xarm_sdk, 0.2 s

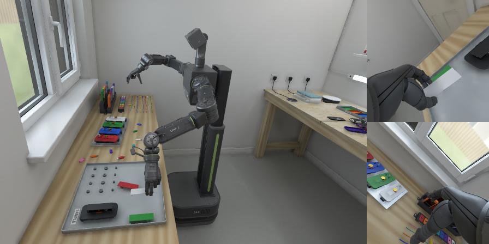R 481 -265 1083, 0 -1 -100, 100 0 0, 81, tips 13 -11 103, 20 90 104, 5 89 105, -8 34 55, -18 33 50. L 391 709 893, 0 0 -100, 3 -100 0, 27, tips 12 -19 104, 20 -58 106, 5 -59 105, -8 -34 48, -19 -35 43. Base. Camera 416 1403 1525, -18 -89 -42, -98 17 8
right.set_servo_cartesian([481.0, -265.4, 1082.6, -179.9, 0.4, 90.2])
right.set_gripper_position(850)
right.move_thumb(12.7, -10.7, 103.2)
right.move_index(20.0, 89.6, 103.9)
right.move_middle(5.1, 89.1, 105.0)
right.move_ring(-8.0, 34.2, 55.2)
right.move_little(-18.0, 32.9, 50.2)
left.set_servo_cartesian([390.8, 708.9, 892.9, 179.9, 0.2, 1.5])
left.set_gripper_position(280)
left.move_thumb(12.1, -19.3, 104.2)
left.move_index(20.1, -58.1, 105.5)
left.move_middle(5.4, -58.7, 104.8)
left.move_ring(-8.3, -34.4, 47.6)
left.move_little(-18.5, -34.9, 42.9)
base.move(0.0, 0.0, 0.0)

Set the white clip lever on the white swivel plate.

right.set_servo_cartesian([481.4, -264.8, 1082.6, -180.0, 0.4, 90.2])
right.set_gripper_position(845)
right.move_thumb(12.7, -10.8, 103.3)
right.move_middle(5.0, 89.3, 104.9)
right.move_ring(-8.0, 34.4, 54.5)
right.move_little(-17.9, 32.9, 49.6)
left.set_servo_cartesian([391.2, 709.4, 892.2, 180.0, 0.2, 1.5])
left.set_gripper_position(125)
left.move_thumb(13.7, -37.3, 99.2)
left.move_index(18.8, -48.9, 102.8)
left.move_middle(5.2, -51.4, 102.3)
left.move_ring(-8.3, -35.0, 47.7)
left.move_little(-18.3, -35.3, 42.4)
base.move(-3.0, -0.9, -1.6)
